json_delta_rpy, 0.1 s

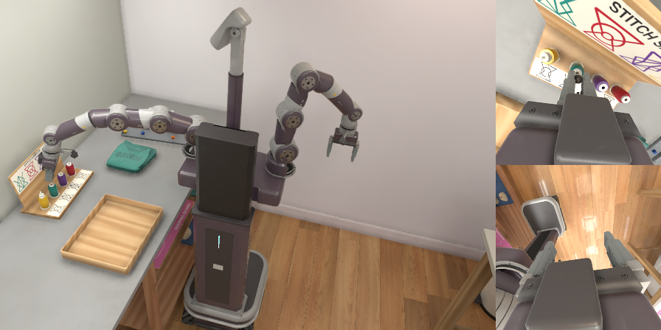R 167 -426 281, 0 0 -100, 0 -100 0, 94. L -189 771 125, -10 25 -96, 92 39 0, 16. Base. Camera -1284 -295 1316, 76 14 -63, 24 -97 7

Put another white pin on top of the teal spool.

{"left": {"grip": 0.11}}
